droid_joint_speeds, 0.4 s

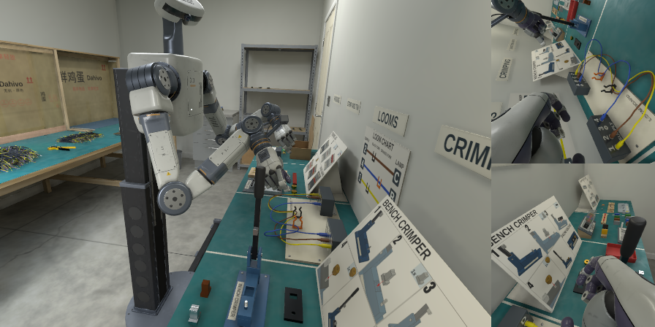R joints 14 14 -28 125 -34 -115 112, 501 -238 1038, 62 0 -79, 0 -100 0, 31, tips 16 15 108, 16 79 109, 6 43 74, -10 40 66, -22 39 59. L joints 12 33 -9 123 59 -74 -71, 503 181 1037, 62 0 -79, 0 100 0, 32, tips 15 -15 108, 16 -79 109, 7 -44 74, -10 -40 66, -21 -40 59. Torso joints 813. Base. Camera 476 -953 1333, -15 94 -31, 99 17 4

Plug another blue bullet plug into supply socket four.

done
